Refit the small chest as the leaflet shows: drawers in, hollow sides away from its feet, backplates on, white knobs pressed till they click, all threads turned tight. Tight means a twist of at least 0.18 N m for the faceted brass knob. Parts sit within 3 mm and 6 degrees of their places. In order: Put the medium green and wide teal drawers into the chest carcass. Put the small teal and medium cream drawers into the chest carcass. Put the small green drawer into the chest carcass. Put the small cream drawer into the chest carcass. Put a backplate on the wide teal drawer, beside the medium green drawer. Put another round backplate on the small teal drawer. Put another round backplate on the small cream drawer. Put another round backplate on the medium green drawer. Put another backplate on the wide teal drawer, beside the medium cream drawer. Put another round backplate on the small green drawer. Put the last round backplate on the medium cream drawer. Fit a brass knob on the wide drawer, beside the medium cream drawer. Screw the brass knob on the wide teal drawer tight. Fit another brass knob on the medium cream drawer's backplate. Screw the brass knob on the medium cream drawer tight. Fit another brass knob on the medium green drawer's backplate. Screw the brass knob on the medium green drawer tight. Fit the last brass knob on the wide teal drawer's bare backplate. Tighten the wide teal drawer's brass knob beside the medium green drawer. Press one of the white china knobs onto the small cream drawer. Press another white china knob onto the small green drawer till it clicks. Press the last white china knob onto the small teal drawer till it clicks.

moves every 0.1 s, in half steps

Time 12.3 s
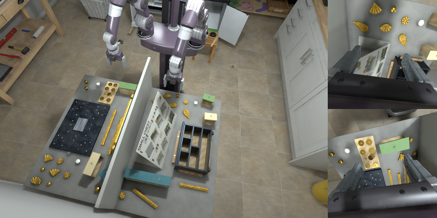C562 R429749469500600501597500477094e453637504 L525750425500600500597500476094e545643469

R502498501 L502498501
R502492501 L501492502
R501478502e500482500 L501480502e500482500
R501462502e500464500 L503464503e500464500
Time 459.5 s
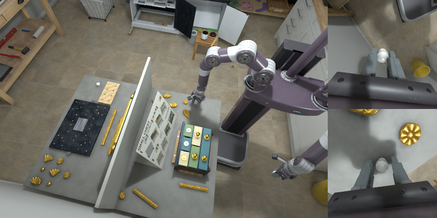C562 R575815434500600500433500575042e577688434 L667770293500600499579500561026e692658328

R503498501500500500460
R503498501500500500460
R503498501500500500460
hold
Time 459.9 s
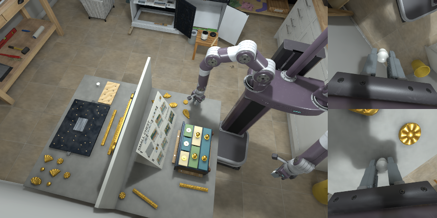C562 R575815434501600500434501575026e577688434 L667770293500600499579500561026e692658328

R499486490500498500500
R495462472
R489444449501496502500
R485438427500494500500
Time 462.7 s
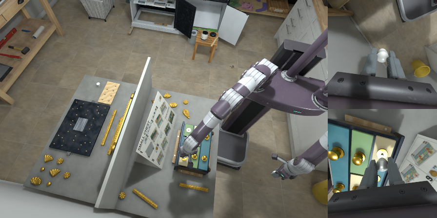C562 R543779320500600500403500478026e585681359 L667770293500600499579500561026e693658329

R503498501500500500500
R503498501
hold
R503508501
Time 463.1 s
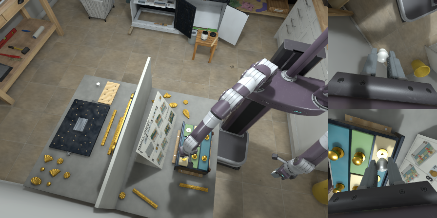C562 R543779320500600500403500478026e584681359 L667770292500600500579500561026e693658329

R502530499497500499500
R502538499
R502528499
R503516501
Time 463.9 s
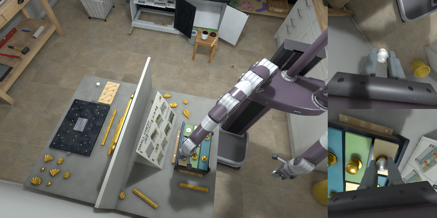C562 R542788320501600499403501478026e584690358 L667770293500600499579500561026e693658329

R503514501
R503518501
R503522501
R503522501
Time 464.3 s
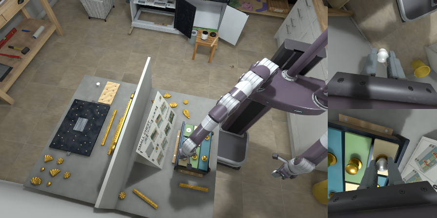C562 R542789320500600499403500478026e584692358 L668770293500600499579501561026e692658328

hold
hold
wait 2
R503512501
R503504501
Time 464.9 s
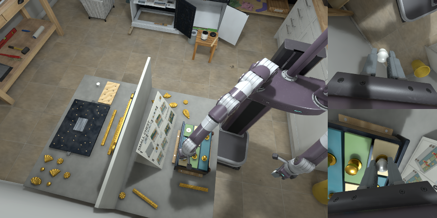C562 R542789320500600499403500478026e584692358 L668770293500600499579501561026e692659328

R503496501
R503490501501500497500
R503488501
hold
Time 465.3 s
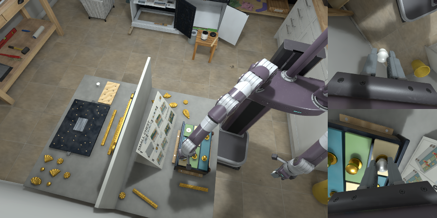C562 R542788320502600500403502478026e584691358 L667770292500600500579500561026e693658329

hold
hold
hold
hold
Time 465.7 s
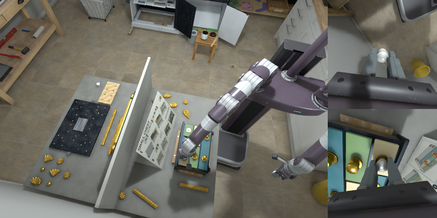C562 R542788320502600500403501478026e584690358 L667770293500600499579500561026e693658329

R503502501499500503500
R503508501
hold
R503500501
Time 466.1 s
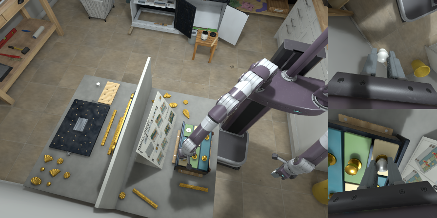C562 R542789320500600499403500478026e584691358 L667770293500600499579500561026e693658329

hold
hold
R503500501500500500516
hold
hold
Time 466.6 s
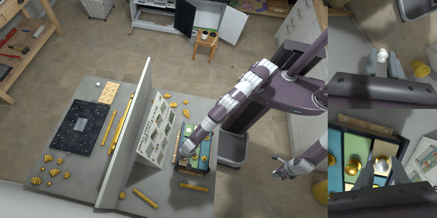C562 R542789320501600499403501478042e584691358 L667770292500600499579500561026e693658329

hold
R506484504 L513498494500498500500
R506462506500504500500 L528500476500494500500
R498452524501510502500 L539500461500490500500
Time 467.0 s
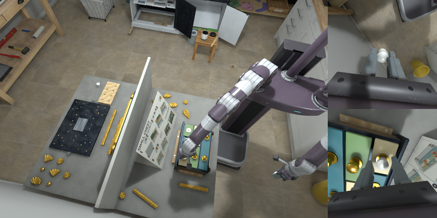C562 R542786320501600499402500479042e584687359 L669770290500600500578500562026e694659327

R488462557501516502500 L548500454500488500500
R479484579500518500500 L538498464498490501500
R473506581502516499500 L520498485
R477514563502510499500
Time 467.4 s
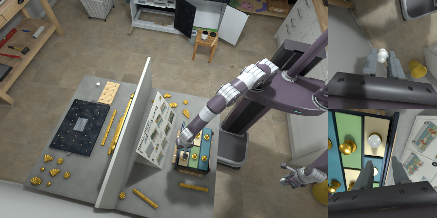C562 R538782333500600499401500490042e580679365 L677770283500600499574501567026e698660323

R490510531 L501498502
hold
hold
R504496501
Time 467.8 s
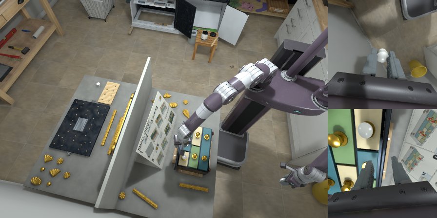C562 R536784337500600500400500492042e579679367 L676770283500600499574501567026e698660323

hold
hold
R501498504 L502498506
hold
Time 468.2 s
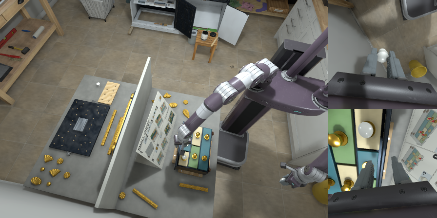C562 R536784337500600500400500492042e579679367 L676770283500600499574501567026e698660323

hold
R504496501
hold
B499500499
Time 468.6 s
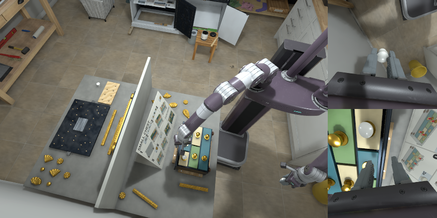C562 R537784337500600500400500492042e579679367 L676770283500600499574501567026e698660323

B493500495
B480499487
L504496505500500500500 B465499477
B452499468
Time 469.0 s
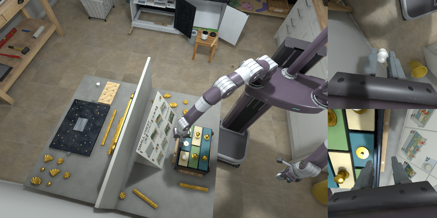C562 R536785353500600501400500496042e580679379 L673771292500600500577500564026e697659331

B443499462
L504494509 B438498459
B438499459
B441499460
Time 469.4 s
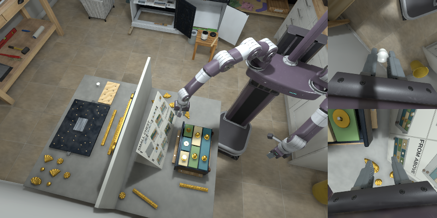C562 R539784398500600500400500508042e584679416 L668770322500600499584501554026e696659354

B448499464
L503502494 B458499471
B470499480
B484499490
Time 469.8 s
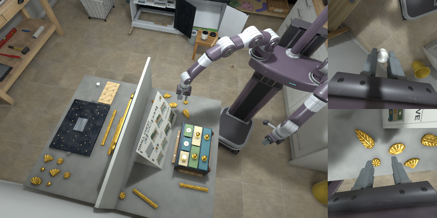C562 R543784425500600500401500516042e591680442 L666770339500600499588501547026e696660371

B492496496
B489488497
B477478495
B466468493
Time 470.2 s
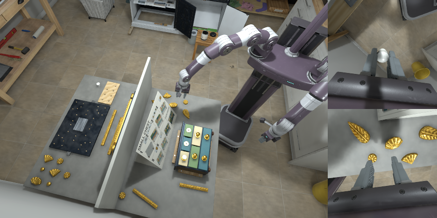C562 R541785433500600501401500517042e590680451 L662772345500600501589500546026e694660379

B459462490
B456459489
B457461490
B462465491
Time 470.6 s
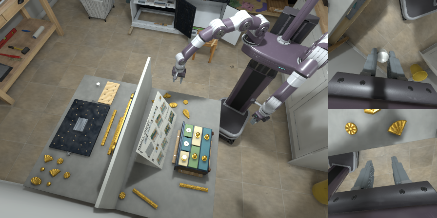C562 R536784466500600499402500520042e585679479 L655769375500600499590501544026e688659403

B471472493
B481482495
B492492498
B498491498
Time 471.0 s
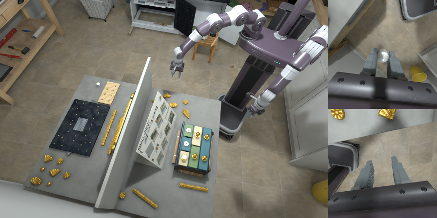C562 R534784476500600500402500521042e583679492 L652770384500600499590501543026e685660415

B499480497
B496465495
B494454494
B492446492
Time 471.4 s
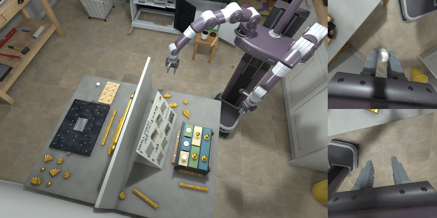C562 R522784488500600500403500522042e573680502 L639770394500600500591501541026e674660424

B492444491
B492445492
B493451493
B495461494
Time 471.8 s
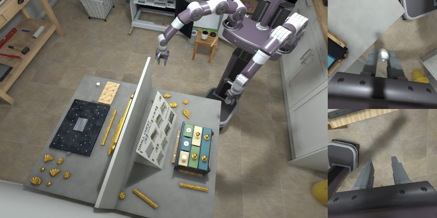C562 R505784509500600500403500525042e557679521 L619770412500600499592500539026e655660441

B497473496
B498486498
B502490501
B508483504
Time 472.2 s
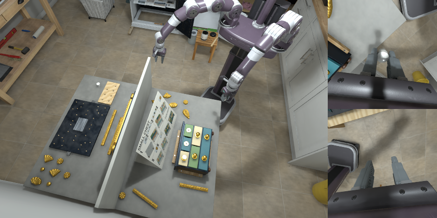C562 R501783513500600500403500525042e551679527 L615770416499600499592501539026e649660446

B515468508
B519456511
R485510509 B522450512
B521450512
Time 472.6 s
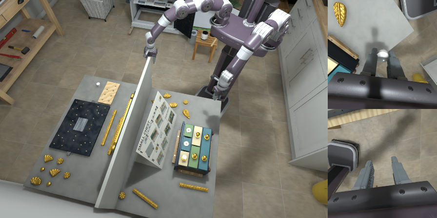C562 R481785512500600500402500522042e533680528 L597770419500600499591500542026e633660450

B518458510
B512471507
B506487504
B505493504
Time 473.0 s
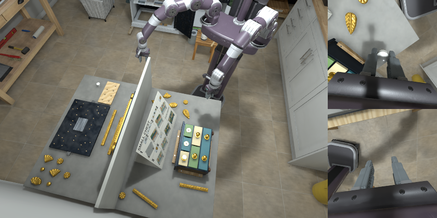C562 R470784512500600500402500520042e520678528 L589770420500600499590500543026e622659452

B511488508
B520476514
B528465520
B535457525
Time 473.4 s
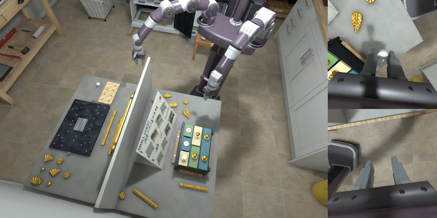C562 R459783503500600500401500516042e509680523 L582770417499600499588501547026e614660451

B539453528
B541451530
B541451530
B539454528
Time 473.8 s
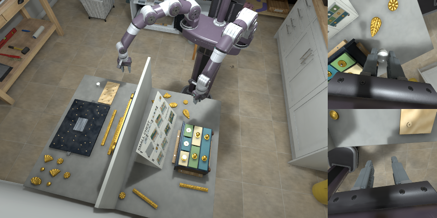C562 R435784484500600500400500507042e485679509 L565770409500600499584500555026e595660446

B534459525
B527467520
B520476515
B511487508
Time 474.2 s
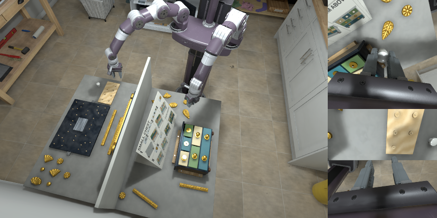C562 R421785471501600500400501502042e468679498 L555770403500600499581500559026e582659442

B506492504
B508488507
B518477514
B527466521
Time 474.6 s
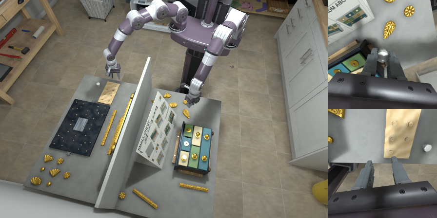C562 R418782466499600500400499499042e462679493 L553769402499600499579502562026e577660440

B534458526
B537454528
B537454528
B533459525
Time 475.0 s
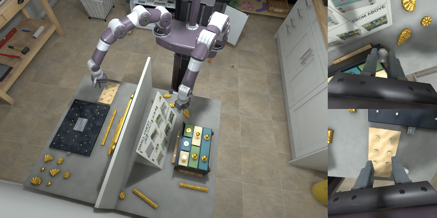C562 R396785445501600500400501491042e442680477 L537771391501600500574500568026e561660433

B525468520
B516480513
B506492505
hold
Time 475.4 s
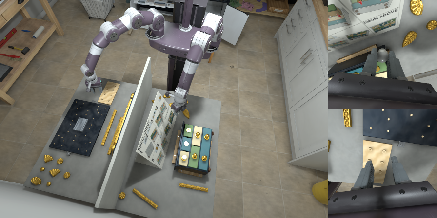C562 R391784437500600500401500488042e433678469 L533770388500600500571500570026e554659429

hold
hold
hold
L498500494
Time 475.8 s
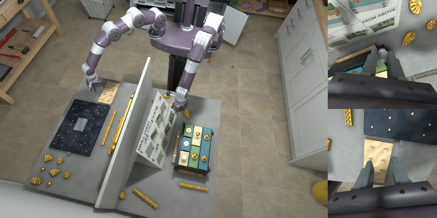C562 R392784437500600500401500488042e433679469 L534770389500600499572500570026e554660430

L513496479500496500500
L530492462500492500500
L545502440500488500500
L555514425500484500500
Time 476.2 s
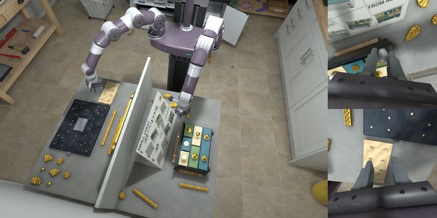C562 R392784437500600500401500488042e433679469 L540771379500600500567500574026e557662426

L562518423500478500500
L568518433498476499500
L558526457498480499500
R503496503 L542532479498486499500
